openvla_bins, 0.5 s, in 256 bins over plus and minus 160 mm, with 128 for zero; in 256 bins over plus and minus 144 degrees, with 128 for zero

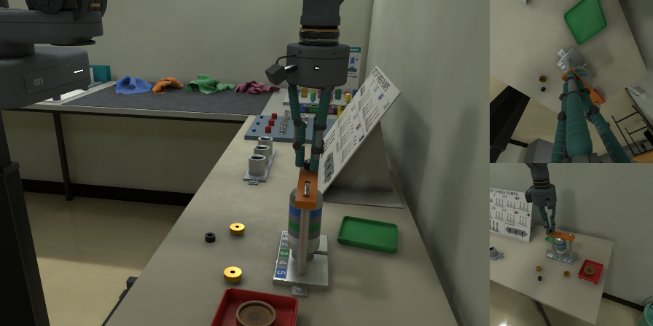R 115 -5 733, -1 93 36, 98 8 -16, 18. Base. Camera 429, 1 -93 -36

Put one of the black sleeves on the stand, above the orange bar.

128 131 129 128 128 128 25 128 128 128
